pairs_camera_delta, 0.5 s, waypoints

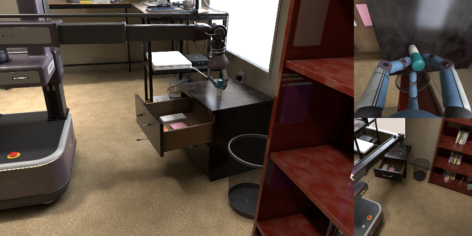R 200 -157 1331, 11 87 49, 99 -4 -15, 33, tips 0 -12 146, 23 16 150, -29 17 147. Camera 675, 1 -90 -43

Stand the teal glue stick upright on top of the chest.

position x=+0 y=+0 z=+0 grip=+14 thumb thumb_x=+0 thumb_y=-4 thumb_z=-1 index index_x=+7 index_y=+4 index_z=+2 middle middle_x=-7 middle_y=+4 middle_z=+1
